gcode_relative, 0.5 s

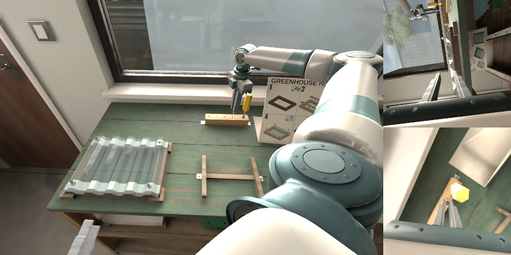R 451 -701 106, 0 0 -100, -89 46 0, 11. L 440 29 68, 67 -74 1, 0 0 -100, 40. Base. Head -45 44. Camera 110 -60 644, 51 -51 -70, -71 -71 0

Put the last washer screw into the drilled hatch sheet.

T1 G91 G1 X14.9 Y45.2 Z23.5 A0.0 B0.0 C0.0 S0.0
